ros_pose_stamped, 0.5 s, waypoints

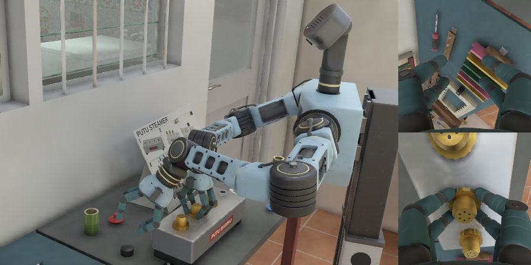R 383 127 116, 0 1 -100, -91 42 0, 24, tips 19 -20 130, 19 20 131, -19 21 131, -19 -21 131. L 489 392 206, 54 20 -82, -82 -8 -56, 46, tips 19 31 131, 19 -32 131, -19 -31 131, -19 31 131. Base. Camera 120 1395 826, 20 -92 -33, -97 -23 7
right_pose: {position: {x: 0.3827, y: 0.1270, z: 0.1163}, orientation: {x: -0.540, y: 0.842, z: 0.003, w: 0.001}}
right_gripper: {position: 0.0239}
right_thumb: {thumb_x: 0.0193, thumb_y: -0.0199, thumb_z: 0.1298}
right_index: {index_x: 0.0186, index_y: 0.0202, index_z: 0.1307}
right_middle: {middle_x: -0.0186, middle_y: 0.0209, middle_z: 0.1305}
right_ring: {ring_x: -0.0186, ring_y: -0.0211, ring_z: 0.1307}
left_pose: {position: {x: 0.4890, y: 0.3922, z: 0.2059}, orientation: {x: -0.722, y: 0.624, z: -0.145, w: 0.262}}
left_gripper: {position: 0.0465}
left_thumb: {thumb_x: 0.0189, thumb_y: 0.0311, thumb_z: 0.1307}
left_index: {index_x: 0.0186, index_y: -0.0315, index_z: 0.1310}
left_middle: {middle_x: -0.0186, middle_y: -0.0313, middle_z: 0.1307}
left_ring: {ring_x: -0.0186, ring_y: 0.0307, ring_z: 0.1312}
base: {forward: 0.0000, left: 0.0000, turn_left: 0.000}

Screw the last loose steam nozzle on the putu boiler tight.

right_pose: {position: {x: 0.3826, y: 0.1275, z: 0.1179}, orientation: {x: -0.090, y: 0.996, z: 0.001, w: 0.001}}
right_gripper: {position: 0.0057}
right_thumb: {thumb_x: 0.0178, thumb_y: 0.0073, thumb_z: 0.1167}
right_index: {index_x: 0.0186, index_y: -0.0225, index_z: 0.1025}
right_middle: {middle_x: -0.0186, middle_y: -0.0204, middle_z: 0.1042}
right_ring: {ring_x: -0.0186, ring_y: 0.0213, ring_z: 0.1040}
left_pose: {position: {x: 0.4891, y: 0.3915, z: 0.2060}, orientation: {x: -0.720, y: 0.627, z: -0.145, w: 0.260}}
left_gripper: {position: 0.0460}
left_thumb: {thumb_x: 0.0194, thumb_y: 0.0318, thumb_z: 0.1311}
left_index: {index_x: 0.0186, index_y: -0.0306, index_z: 0.1309}
left_middle: {middle_x: -0.0186, middle_y: -0.0310, middle_z: 0.1304}
left_ring: {ring_x: -0.0186, ring_y: 0.0313, ring_z: 0.1312}
base: {forward: -0.0001, left: 0.0001, turn_left: 0.000}
